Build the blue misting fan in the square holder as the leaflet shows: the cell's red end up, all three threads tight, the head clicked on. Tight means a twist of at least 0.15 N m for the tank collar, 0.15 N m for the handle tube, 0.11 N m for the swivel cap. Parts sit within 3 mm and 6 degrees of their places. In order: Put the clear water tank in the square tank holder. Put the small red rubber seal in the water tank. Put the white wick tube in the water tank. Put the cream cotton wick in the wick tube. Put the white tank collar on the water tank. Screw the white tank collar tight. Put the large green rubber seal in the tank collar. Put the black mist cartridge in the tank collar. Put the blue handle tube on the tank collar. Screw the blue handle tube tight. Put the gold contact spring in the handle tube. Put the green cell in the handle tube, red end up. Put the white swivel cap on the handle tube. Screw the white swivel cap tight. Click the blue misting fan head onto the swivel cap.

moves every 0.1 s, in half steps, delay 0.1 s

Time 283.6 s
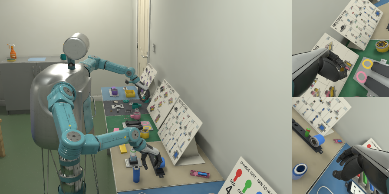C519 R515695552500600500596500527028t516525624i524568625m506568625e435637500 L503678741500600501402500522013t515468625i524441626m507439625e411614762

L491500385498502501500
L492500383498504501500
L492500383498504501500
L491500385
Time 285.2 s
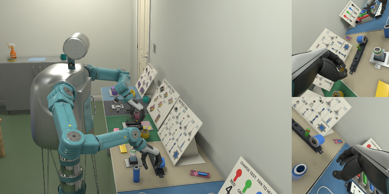C519 R515695552500600500596500527028t516525624i524568625m506568625e435638500 L494678644500600500404500529013t515468625i524441626m507439625e470632722

L491520387500504500500e542522386
L489532391
L490544399
L493562419497502499500
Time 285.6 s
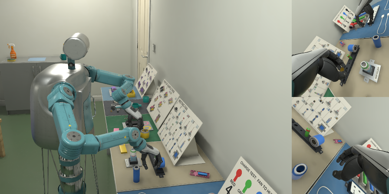C519 R515695552500600500596500527028t516525624i524568625m506568625e435637500 L493682623500600501405500531013t515468625i524441626m507439625e476636704

L495572443497504499500
L497562470e492528473
L499540489
L501520497
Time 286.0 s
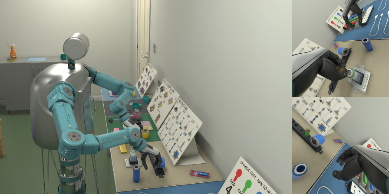C519 R515695552500600500596500527028t516525624i524568625m506568625e435638500 L491696610500600500406500533013t515468625i524441626m507439625e475644691

hold
L501502502
hold
hold
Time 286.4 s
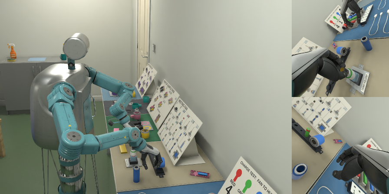C519 R515695552500600500596500527028t516525624i524568625m506568625e435638500 L491698610500600500406500533013t515468625i524441626m507439625e475644692

hold
hold
L502502499507500514500
L505506497512500530500
L510508498514502535500
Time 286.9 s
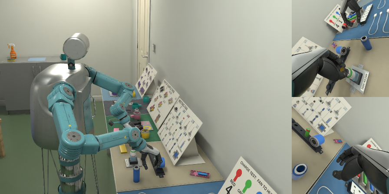C519 R515695553500600500596500527028t516525624i524568625m506568625e435638500 L491698610493600503406493533013t515468625i524441626m507439625e476643690

L510508498512502534500
L505506497507500521500
L501504497502500508500
L502502499
